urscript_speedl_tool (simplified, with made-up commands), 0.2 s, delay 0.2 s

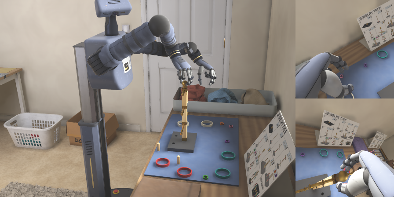R 175 522 1620, 0 100 0, 57 0 -82, 34, tips 15 22 124, 24 71 125, 6 72 125, -10 40 63, -22 40 56. L 311 581 1780, -10 95 -28, -94 0 33, 38, tips 15 -21 125, 24 -73 126, 6 -73 125, -10 -40 66, -22 -39 60. Base. Camera 892, -1 35 94, 100 4 0

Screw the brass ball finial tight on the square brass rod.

right: speedl(in_tool([-0.005, 0.001, 0.000, 0.04, 0.01, -2.03]), a=5)
right: rq_move(163)
right: set_thumb([0.000, 0.000, 0.000])
right: set_index([0.000, 0.000, 0.000])
right: set_middle([0.000, 0.000, 0.000])
right: set_ring([0.000, 0.000, 0.000])
right: set_little([-0.002, 0.000, 0.005])
left: speedl(in_tool([0.000, 0.000, 0.000, 0.00, 0.00, 0.00]), a=5)
left: rq_move(154)
left: set_thumb([0.000, 0.000, 0.000])
left: set_index([0.000, 0.000, 0.000])
left: set_middle([0.000, 0.000, 0.000])
left: set_ring([0.000, 0.000, 0.000])
left: set_little([0.000, 0.000, 0.000])
set_base([0.000, 0.000, 0.00])
